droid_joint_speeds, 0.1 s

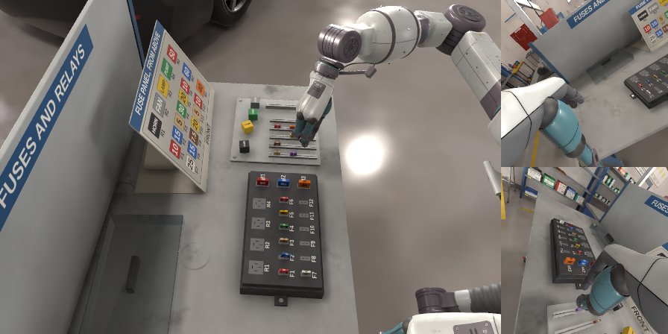R joints 132 87 -84 119 113 -62 -26, 602 -356 100, 5 7 -100, 56 83 8, 3, tips 21 41 153, 24 75 155, 8 54 93. L joints 151 70 -67 136 -85 101 -114, 501 247 288, 0 0 -100, -100 0 0, 119, tips 22 14 152, 30 -130 154, 6 -130 154. Torso joints 281. Camera 740 411 905, 1 -63 -77, -100 -4 1

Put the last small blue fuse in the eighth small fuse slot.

[-0.12, 0.26, 0.11, -0.26, 0.15, -0.11, -0.33, 0.98, 0.000, 0.000, 0.000, 0.000, 0.000, 0.000, 0.000, 0.000, 0.000, 0.00, 0.00, 0.00, 0.00, 0.00, 0.00, 0.00, 0.00, 0.000, 0.000, 0.000, 0.000, 0.000, 0.000, 0.000, 0.000, 0.000, 0.000]
